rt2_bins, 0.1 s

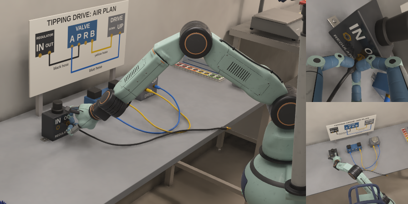R 707 30 901, 71 -32 -62, -8 -92 39, 8, tips 0 -14 132, 6 4 127, -13 6 132. Base. Camera 76 1590 1769, 19 -89 -41, -96 -25 9

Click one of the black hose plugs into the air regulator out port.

0 128 128 128 128 128 128 233 128 126 128 130 129 128 126 129 128 128 128 128
